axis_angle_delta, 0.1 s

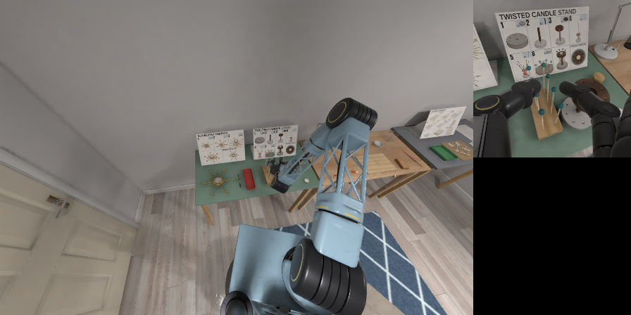R 717 45 1089, 89 -3 -45, -3 -100 0, 26, tips 0 -29 176, 30 121 160, 0 21 177, -30 125 157. Base. Camera 13 218 2011, 60 11 -79, 18 -98 0

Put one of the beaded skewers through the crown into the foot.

position: -0.6 1.2 -3.0; rotation: 0.05 -0.36 -0.93 2.2; gripper: 1.4; thumb: 0.0 0.7 -0.2; index: 0.0 0.1 -0.1; middle: 0.0 -0.9 -0.3; ring: 0.0 -0.3 0.3
base: 0.0 0.0 0.0
